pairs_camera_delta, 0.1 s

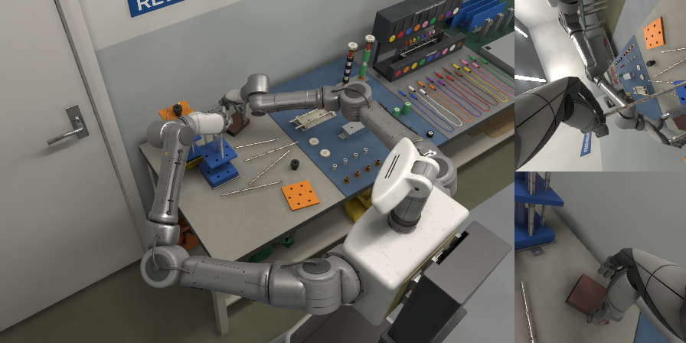R -94 -211 1843, -1 63 78, -79 -48 37, 80, tips 11 3 134, 25 99 135, 7 99 136, -11 100 131. L -117 -175 1438, 12 -50 86, -99 -10 8, 0, tips 18 -43 123, 19 -59 124, 7 -48 68, -11 -47 60. Base. Camera 1362, 1 -63 -78

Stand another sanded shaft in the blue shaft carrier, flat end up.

R: position x=+0 y=+0 z=+0 grip=+1 thumb thumb_x=+0 thumb_y=-1 thumb_z=+0 index index_x=+0 index_y=+0 index_z=+0 middle middle_x=+0 middle_y=+0 middle_z=+0 ring ring_x=+0 ring_y=+0 ring_z=+0 | L: position x=-43 y=-11 z=+19 rotation rx=+0.8 ry=-0.3 rz=-0.4 grip=+1 thumb thumb_x=+1 thumb_y=-13 thumb_z=-6 index index_x=+2 index_y=+11 index_z=-6 middle middle_x=+0 middle_y=+0 middle_z=+0 ring ring_x=+0 ring_y=+0 ring_z=+0 | base forward=+0 left=+0 turn_left=+0.0
